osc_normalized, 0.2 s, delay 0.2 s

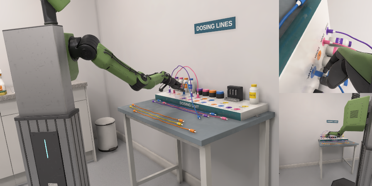R 625 -627 881, 12 -83 -54, 98 17 -4, 5, tips 16 33 124, 16 60 125, 7 45 62, -10 43 56. Base. Camera -1065 -603 1220, 97 17 -19, 15 -98 -9

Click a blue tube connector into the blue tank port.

[0.000, 0.000, 0.000, 0.000, 0.000, 0.000, 0.91, -0.005, -0.006, 0.001, -0.003, 0.007, 0.000, 0.000, -0.006, 0.032, 0.000, -0.010, 0.041, 0.000, 0.000, 0.000]
